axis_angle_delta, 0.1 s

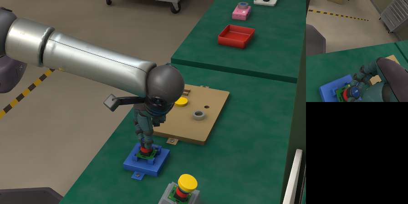R 479 -301 867, 0 -1 -100, -22 98 -1, 18, tips 15 29 124, 24 62 125, 6 63 124, -10 41 57, -21 40 53. Camera 471 -1248 1577, 2 84 -54, 100 -5 -3

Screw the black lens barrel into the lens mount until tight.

position: 0.0 0.1 -0.2; rotation: 0.02 -0.02 -1.00 32.0; gripper: 0.3; thumb: 0.2 1.5 -0.4; index: -0.1 -0.5 -0.1; middle: 0.0 -0.5 -0.2; ring: -0.1 0.1 -0.1; little: 0.0 0.1 -0.1
